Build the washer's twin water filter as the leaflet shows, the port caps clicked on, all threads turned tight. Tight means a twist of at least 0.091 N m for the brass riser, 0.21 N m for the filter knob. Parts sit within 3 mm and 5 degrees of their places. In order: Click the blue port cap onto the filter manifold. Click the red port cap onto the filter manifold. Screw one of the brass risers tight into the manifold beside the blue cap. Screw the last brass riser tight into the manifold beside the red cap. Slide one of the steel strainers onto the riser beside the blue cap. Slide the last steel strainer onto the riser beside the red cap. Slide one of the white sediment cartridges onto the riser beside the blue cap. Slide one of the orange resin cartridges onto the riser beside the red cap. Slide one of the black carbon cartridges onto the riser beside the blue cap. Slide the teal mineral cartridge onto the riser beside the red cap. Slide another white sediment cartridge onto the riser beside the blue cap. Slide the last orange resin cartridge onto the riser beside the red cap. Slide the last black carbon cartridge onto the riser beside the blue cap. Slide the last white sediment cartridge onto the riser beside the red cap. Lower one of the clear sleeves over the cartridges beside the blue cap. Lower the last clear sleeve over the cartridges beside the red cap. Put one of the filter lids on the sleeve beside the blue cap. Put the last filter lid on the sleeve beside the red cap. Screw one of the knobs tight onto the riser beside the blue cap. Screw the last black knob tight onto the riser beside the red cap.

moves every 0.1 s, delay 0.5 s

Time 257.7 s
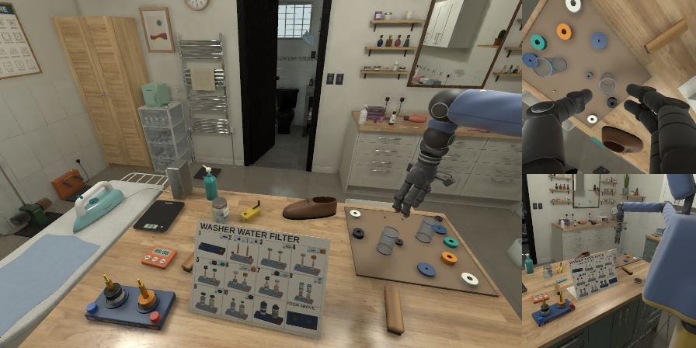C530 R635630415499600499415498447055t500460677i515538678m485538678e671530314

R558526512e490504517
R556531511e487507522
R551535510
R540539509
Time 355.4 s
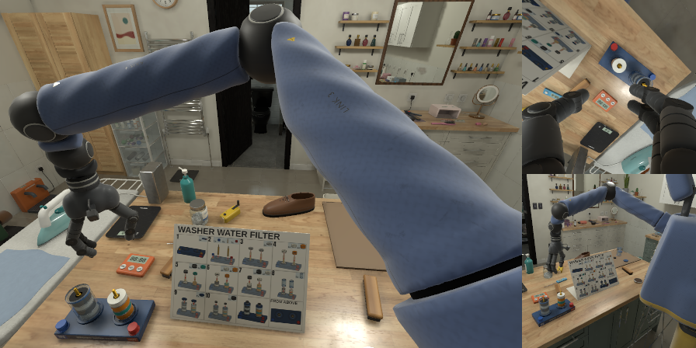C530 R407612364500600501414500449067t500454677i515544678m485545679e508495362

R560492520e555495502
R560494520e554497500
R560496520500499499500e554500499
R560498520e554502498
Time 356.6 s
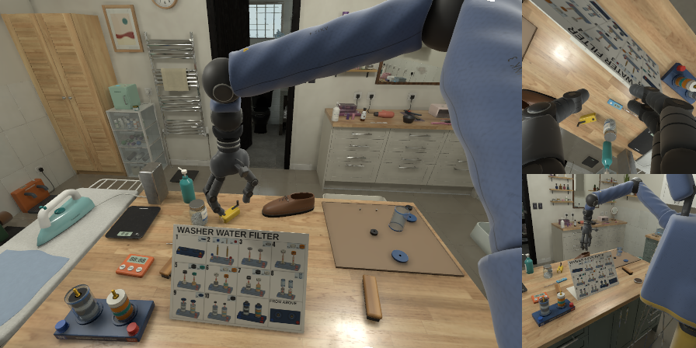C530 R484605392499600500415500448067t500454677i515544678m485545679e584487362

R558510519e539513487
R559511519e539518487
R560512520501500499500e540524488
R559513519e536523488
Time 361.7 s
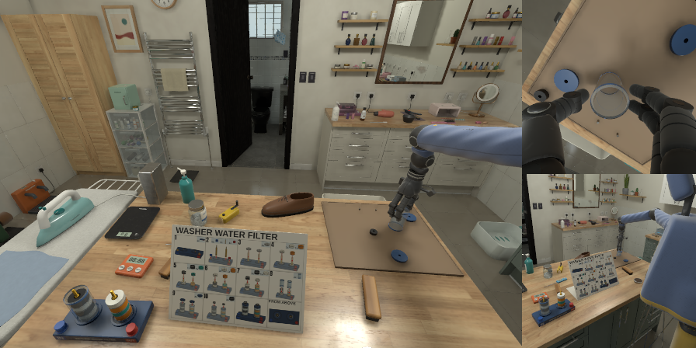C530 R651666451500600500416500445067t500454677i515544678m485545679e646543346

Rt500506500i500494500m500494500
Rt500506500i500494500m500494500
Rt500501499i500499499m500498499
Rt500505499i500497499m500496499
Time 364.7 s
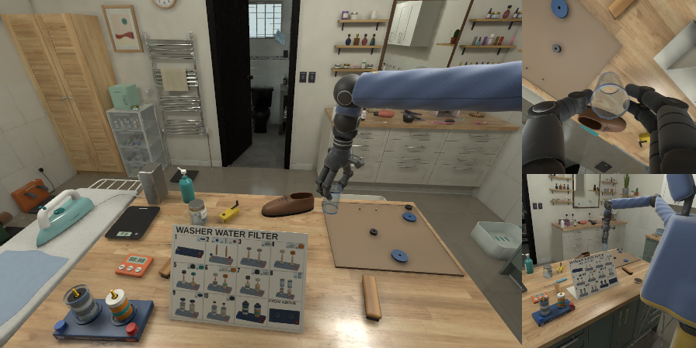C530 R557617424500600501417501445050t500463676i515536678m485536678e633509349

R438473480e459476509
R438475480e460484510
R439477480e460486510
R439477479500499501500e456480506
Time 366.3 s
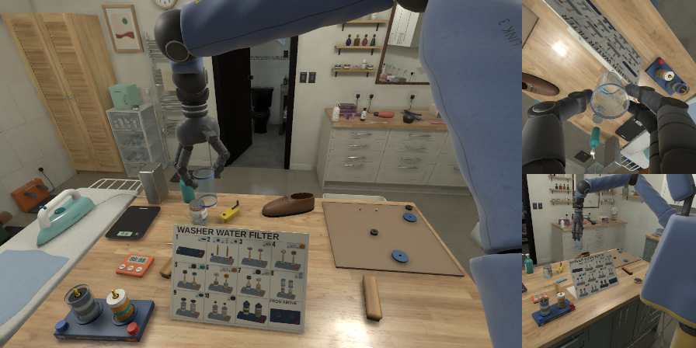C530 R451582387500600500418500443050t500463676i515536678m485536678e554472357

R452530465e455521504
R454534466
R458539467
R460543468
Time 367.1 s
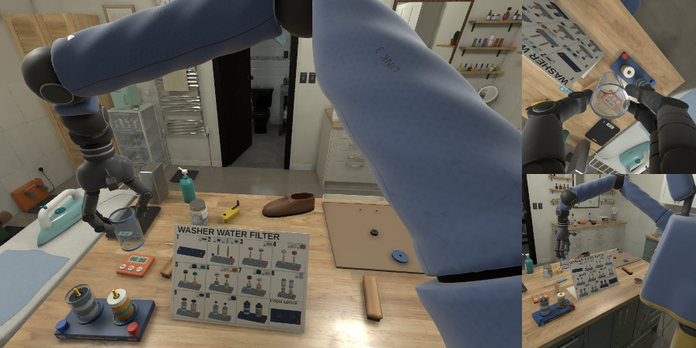C530 R407602359500600500418500442050t500463676i515536678m485536678e512484357

R499518498e497521508
R501506499
R501499499
hold
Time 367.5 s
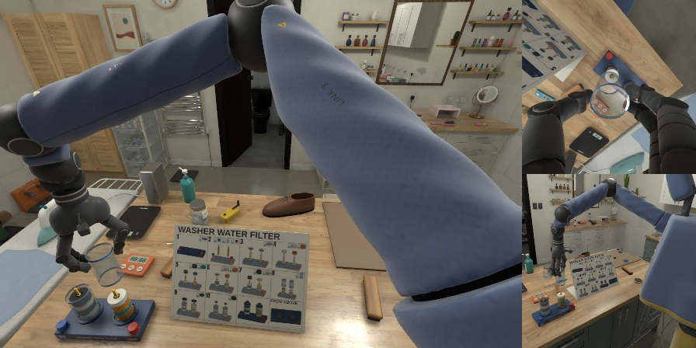C530 R395622349501600500418500442050t500463676i515536678m485536678e497498358

hold
hold
hold
hold
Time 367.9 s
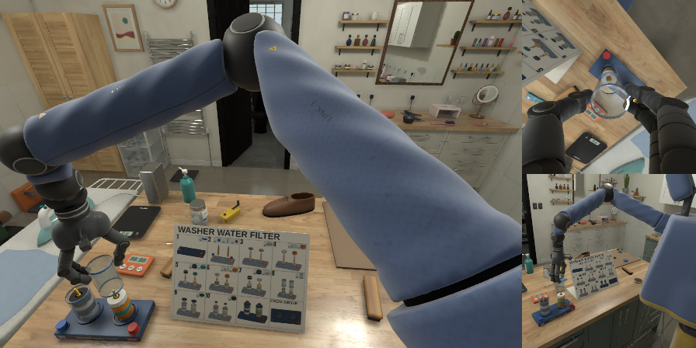C530 R394627349500600500418500442050t500463676i515536678m485536678e496502360

R501499499
R501500500
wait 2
R500508499
R500518498501500500500
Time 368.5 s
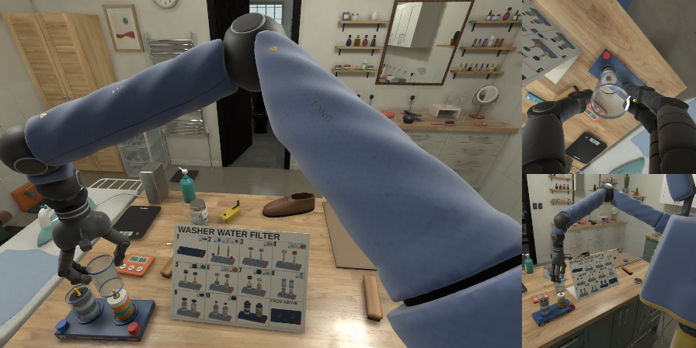C530 R394627349500600500418500442050t500463676i515536678m485536678e496502360

R500525498
R500527499
R499528499
R499529498e494520504
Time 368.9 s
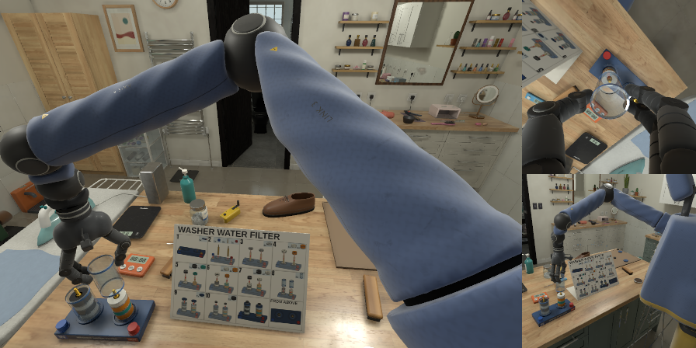C530 R394628349500600500418500442050t500463676i515536678m485536678e496504360

R500529498e494519503
R500529498e494520503
R500526498
R500521499
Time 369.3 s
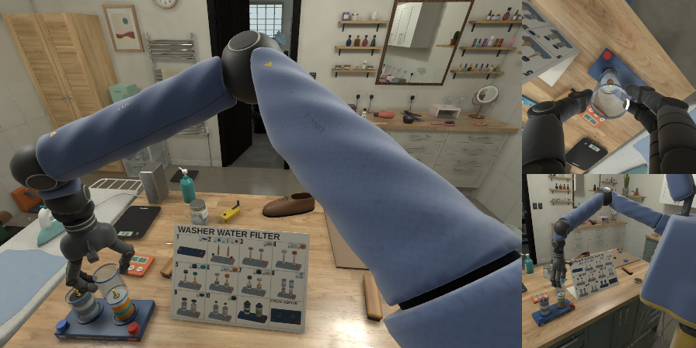C530 R395640350500600501418500442050t500463676i515536678m485536678e494512362

R500512499
R500504499
hold
hold
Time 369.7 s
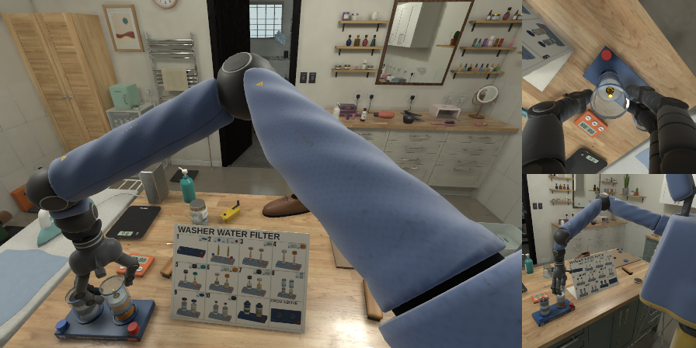C530 R394655349500600500418500442050t500463676i515536678m485536678e491520363

hold
hold
hold
hold
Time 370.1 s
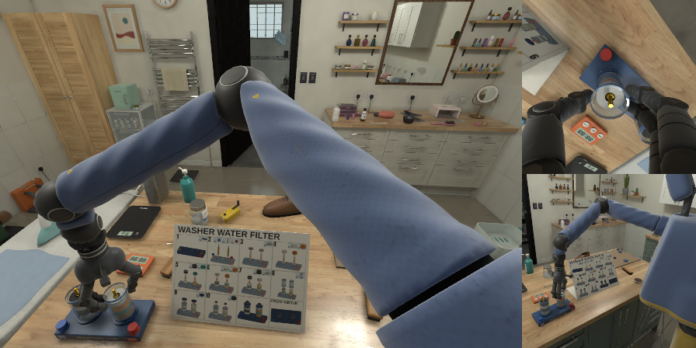C530 R394658349500600501418500442050t500463676i515536678m485536678e490523364

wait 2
R500500498
R500502498
R500504498
R500504499
R500504499
R500502499
hold
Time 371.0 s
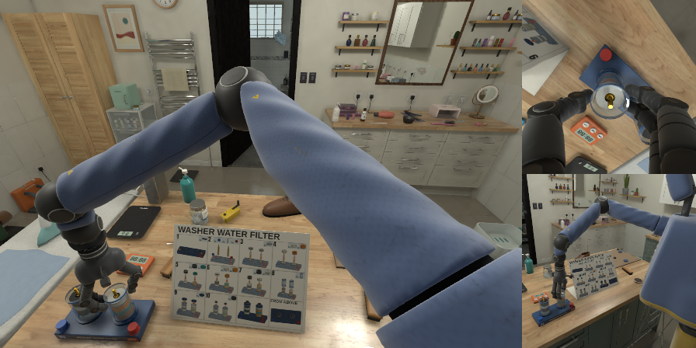C530 R394659349500600501418500442050t500463676i515536678m485536678e490523364

hold
R500500499t500505499i500496500m500495499
Rt500500501i500499500m500499500
R500499499t500499500i500501500m500501500
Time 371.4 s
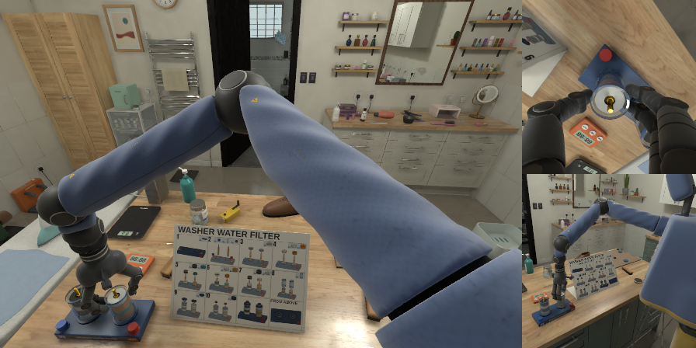C530 R394661349500600501418500442051t500462677i515536678m485537678e490524364

Rt500498500i500503500m500503500
Rt500497499i500504500m500504500
Rt500493500i500507500m500508500
Rm500506500
hold
R500497499m500501500
R500487499
R501474499e504483498
R507459500e511472498
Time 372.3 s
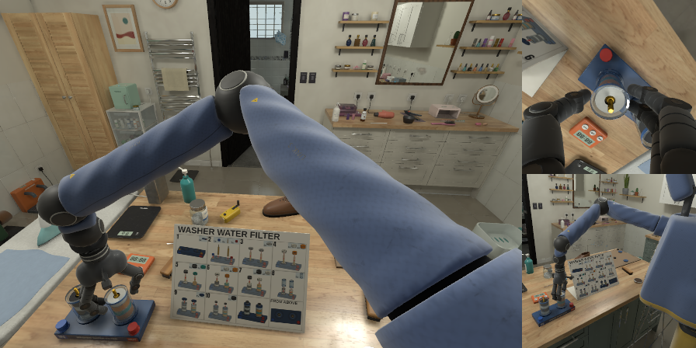C530 R394661349500600501418500442065t500456677i515543678m485544678e490524364

R514448502e521467500
R525445505e531465502
R535448507e540465504
R544453510500499499500
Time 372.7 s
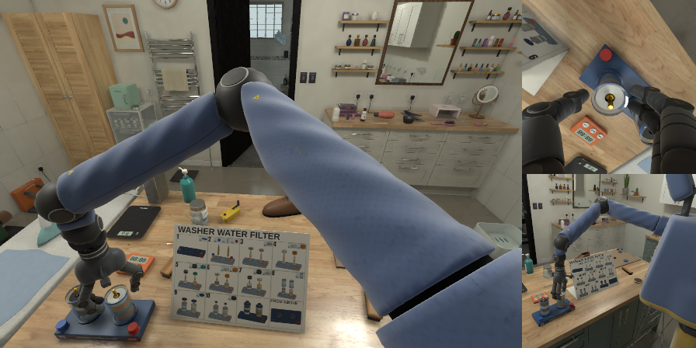C530 R395655349499600501418500442067t500454677i515544678m485544678e491520363

R550459511
R554465512e556476505
R557469513e559478503
R559474513499499499500e561483502
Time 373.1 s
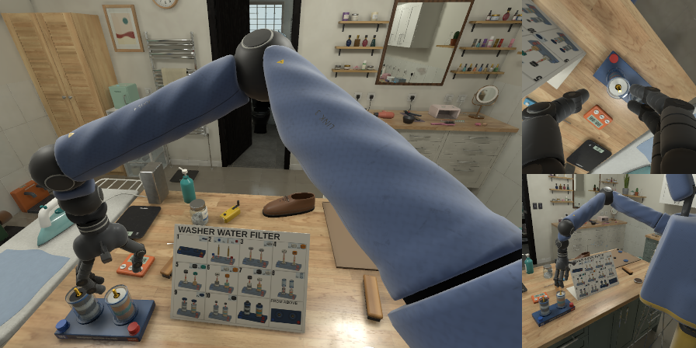C530 R405633352499600501418500442067t500454677i515544678m485544678e505504365

R560478513e562486501
R561480514e562489498
R562482514e562492496
R562485514e562494493
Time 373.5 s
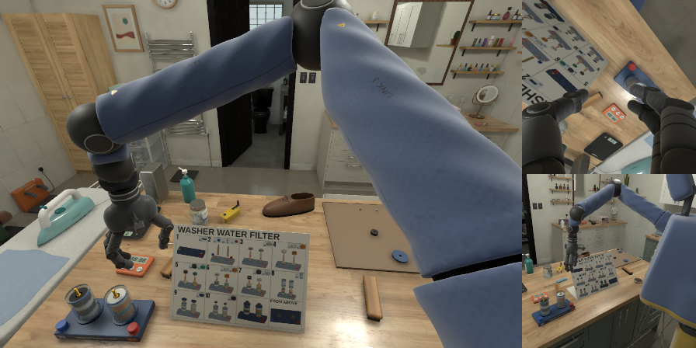C530 R428616357499600502419500441067t500454677i515544678m485544678e530492367

R562486514500499499500e562496491
R563488514e562498488
R564490514e561500486
R563492514e560503484
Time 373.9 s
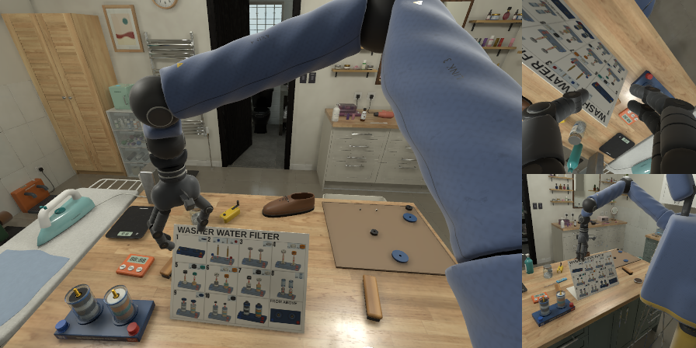C530 R455608364499600501420500441067t500454677i515544678m485544678e558486366

R563494514e558506482
R563496514500499498500e557509481
R563498515e555512480
R564502514e554515478
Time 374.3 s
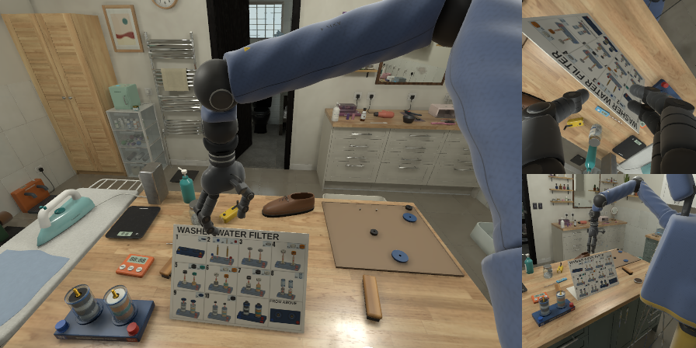C530 R482603371499600501420499440067t500454677i515544678m485544678e587484360

R563504514e552517477
R564507514500499499500e549519477
R563510514e547522477
R563513514e543525477
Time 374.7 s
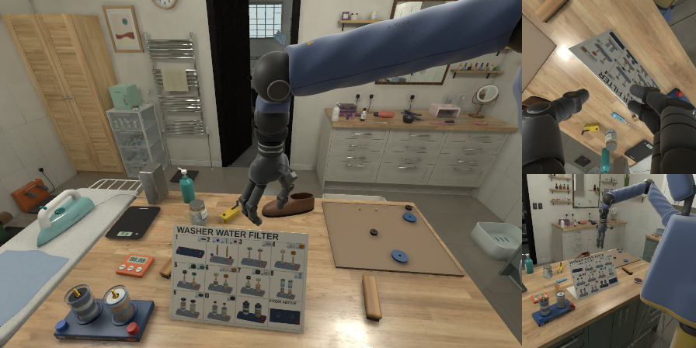C530 R510601378499600501421500439067t500454677i515544678m485544678e613488352

R562516514e540526477
R560519514e536527478
R559522513500499498500e533529480
R558526513e531529480
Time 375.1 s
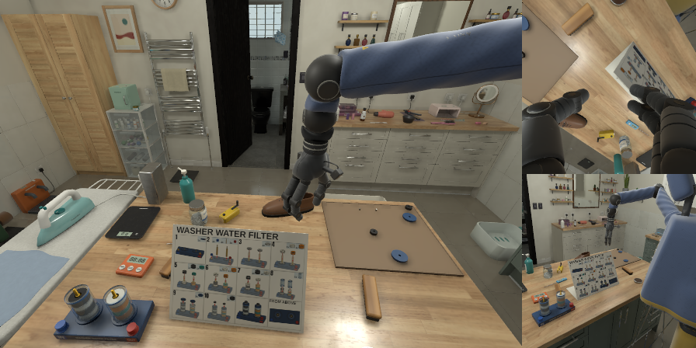C530 R538605385499600500421499438067t500454677i515544678m485544678e635496341

R557529513e529529480
R555532512501500499500e526530481
R554534512e523529482
R554536512e519527484
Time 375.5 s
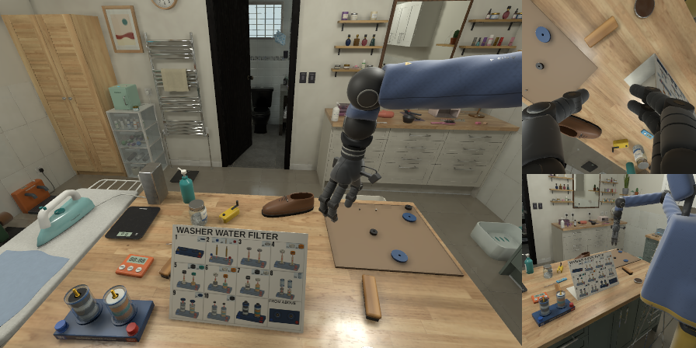C530 R564613391499600499422499438067t500454677i515544678m485544678e652507331

R554537512501499498500e517527486
R554537511e515525487
R553537511e512523489
R551539511e509521492
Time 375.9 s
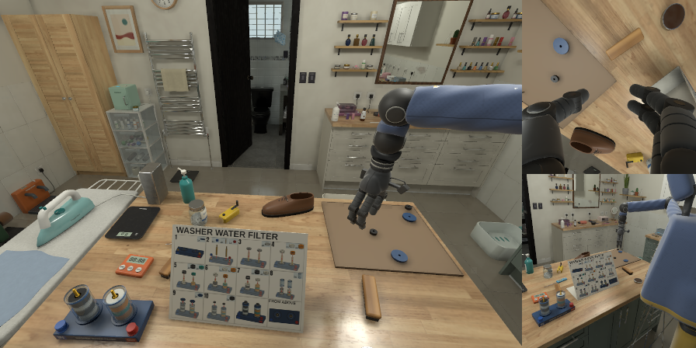C530 R589627397499600499422498437067t500454677i515544678m485544678e663520322

R550541511e507519494
R544544509e503515499
R536544507
R523538505502499499500e500518504
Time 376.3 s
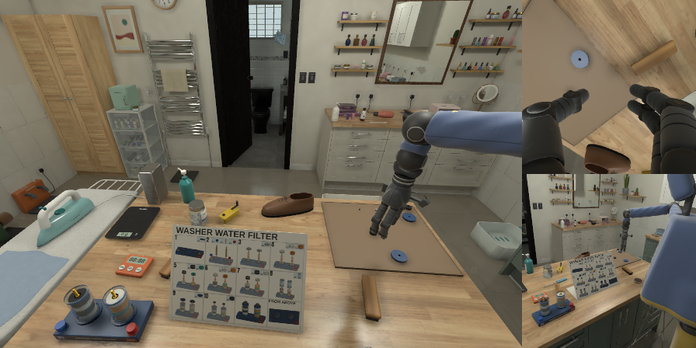C530 R612644403499600499423499436067t500454677i515544678m485544678e669530317

R511529502e500520504
R505516500501500499500e500517503
R501505499
hold
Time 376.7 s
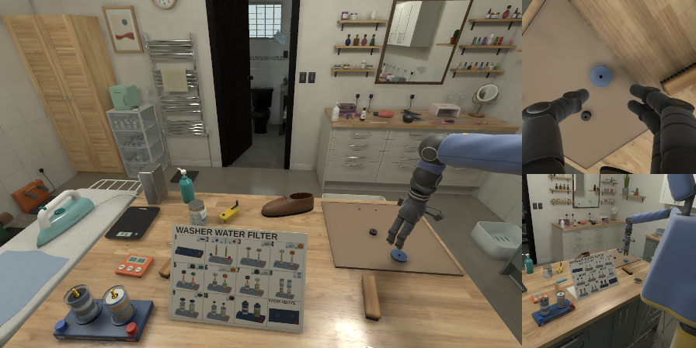C530 R630663408499600499423499436067t500454677i515544678m485544678e671537316

hold
hold
hold
hold
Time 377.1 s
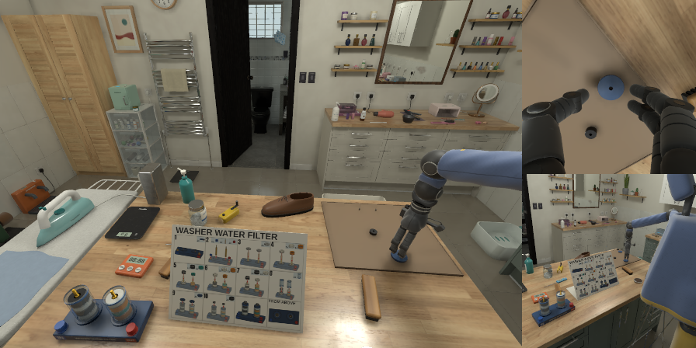C530 R634672408500600499423499436067t500454677i515544678m485544678e671543316

hold
R498497498
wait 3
R498506498e499508503
R498514498e498513505
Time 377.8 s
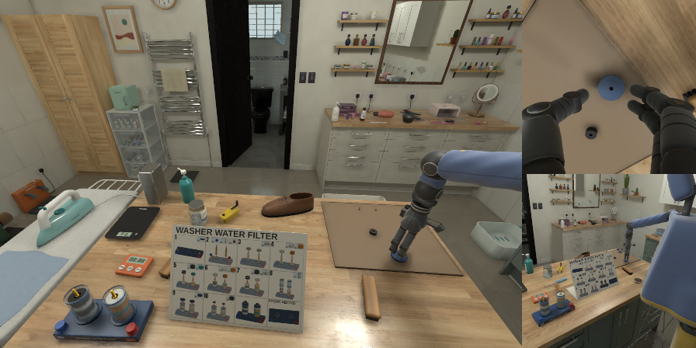C530 R634672409500600500423500436067t500454677i515544678m485544678e671543316

R499518497e498514505
R498517498e500513502
R499513498e500511502
R499508499e500509502
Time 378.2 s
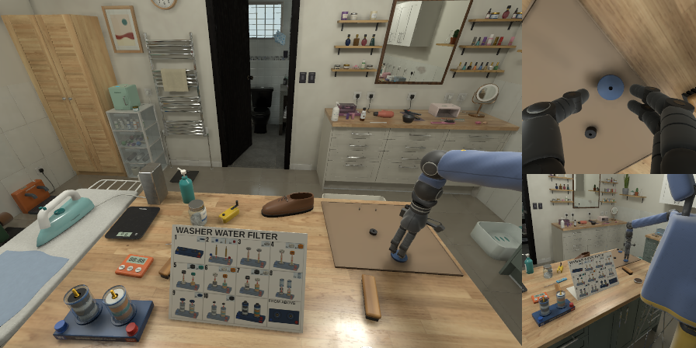C530 R633673409500600500423500436067t500454677i515544678m485544678e672544316

hold
R499500498
Rt500504500i500496500m500496500
Rt500505500i500495500m500495500
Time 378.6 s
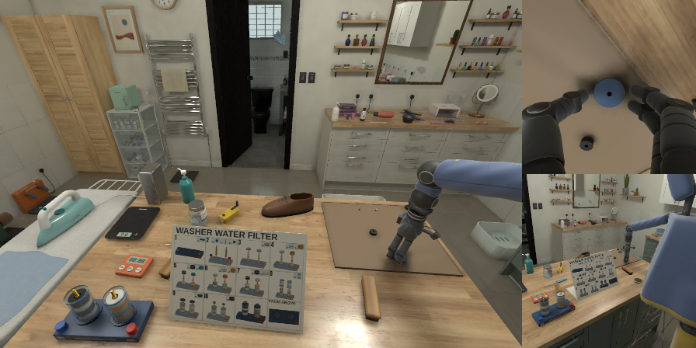C530 R633681408500600500423500436067t500454677i515544678m485544678e671549317

Rt500505500i500495500m500495500
Rt500505500i500495500m500495500
Rt500505500i500495500m500495500
Rt500505500i500495500m500495500
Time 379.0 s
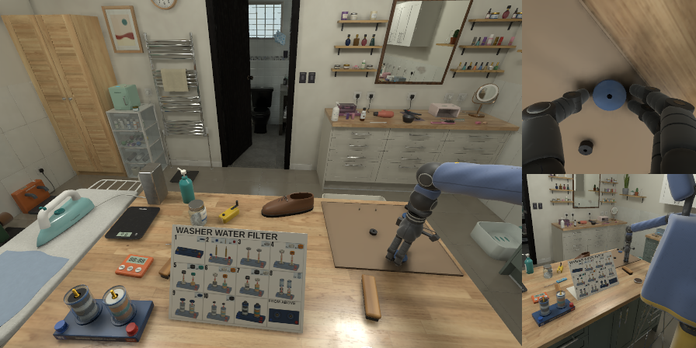C530 R633683408500600500423500436066t500455677i515544678m485544678e671550317

Rt500505500i500495500m500494500
Rt500501500i500499500m500499500
Rt500505499i500497499m500497499
Rt500509498i500495499m500494499
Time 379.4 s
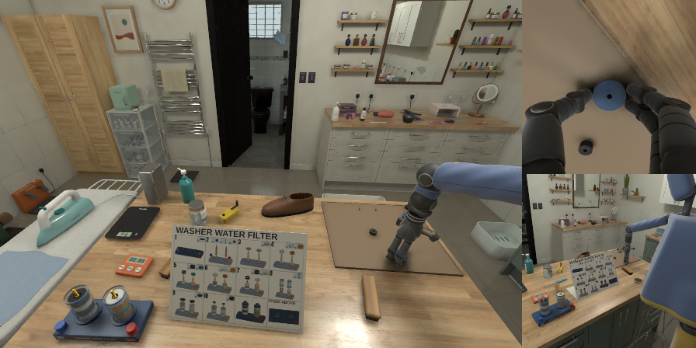C530 R633683408500600500423500436053t500461677i515537678m485538678e671550317

Rt500511497i500493498m500492498
hold
Rt500511497i500491498m500491498
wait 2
R499487499
R497474498
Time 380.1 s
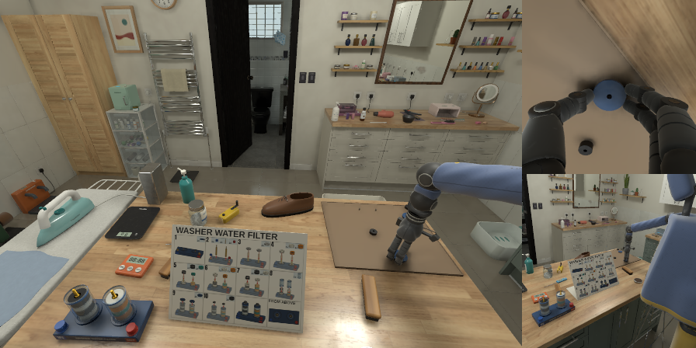C530 R633683408500600500423500436049t500464677i515536678m485536678e671550317

R490459496
R482448495
R472443494e500487499
R463444492e497485504
R456447491e494485509
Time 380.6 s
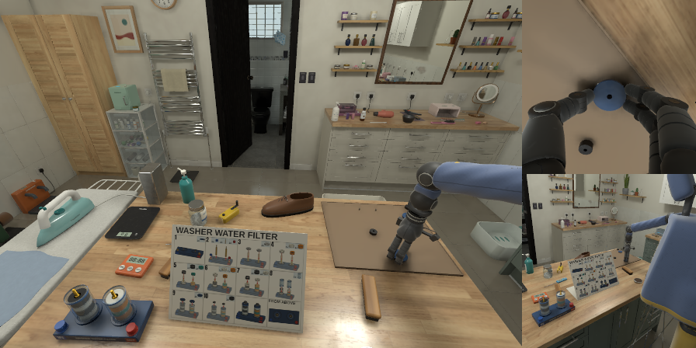C530 R633679408500600500423500436048t500464676i515536678m485535678e672550315

R452451490e490484515
R453457490e489479515
R455464490e487475516
R453464489e484470517
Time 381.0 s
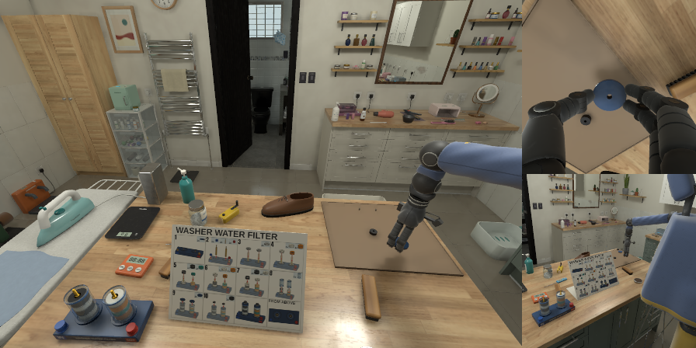C530 R624657406500600501423501436048t500464676i515536678m485535678e673545313

R447462488e481466519
R443462488e478467521
R441463487e477471522
R440466487e474474524
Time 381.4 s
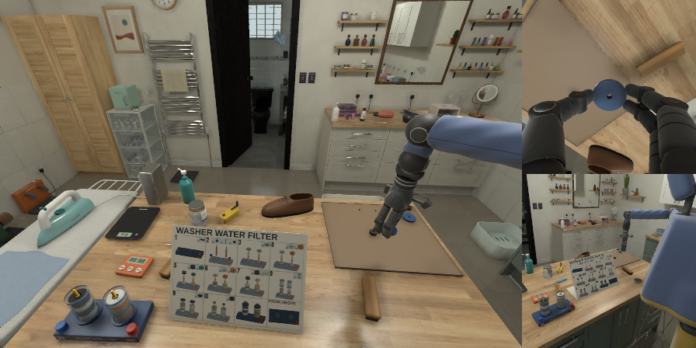C530 R605638402500600501423501436048t500464676i515536678m485535678e669536319

R439469486e471473524
R436472486499499501500e466464523
R435474486e462461522
R434477485e460467523
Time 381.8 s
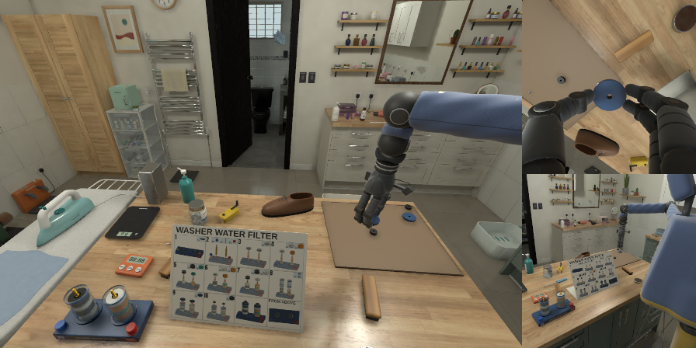C530 R582622397501600501423501436048t500464676i515536678m485535678e660521328

R434481485e459476524
R433484485e455481526
R432488485e453483525
R432491485e451485525
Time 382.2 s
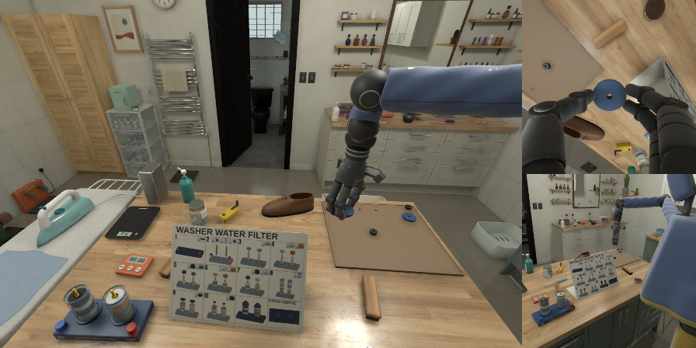C530 R556610391501600501424501435048t500464676i515536678m485535678e644505338

R431493484e449488524
R431495484e447491523
R431498485e446495522
R431501485e444497521
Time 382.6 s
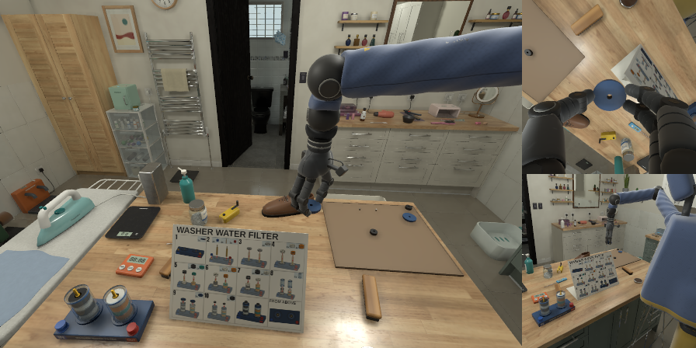C530 R528602385501600501424501435048t500464676i515536678m485535678e623494349

R432504484e442499519
R432506484e441502517
R433507484e441504514
R433508485e440506512
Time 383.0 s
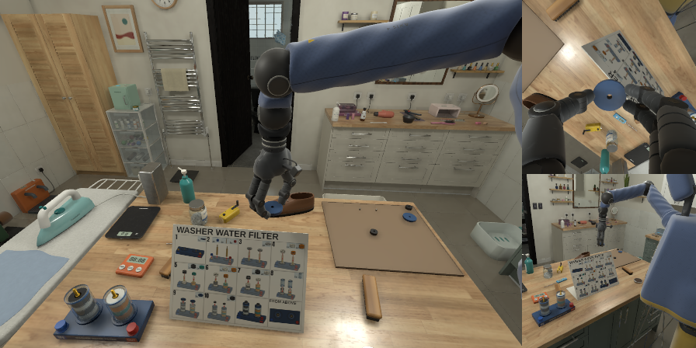C530 R499600379501600500424501435048t500464676i515536678m485535678e598488359

R433510485e439508509
R433512484e439511507
R434513484e439512504
R434513485e439513501
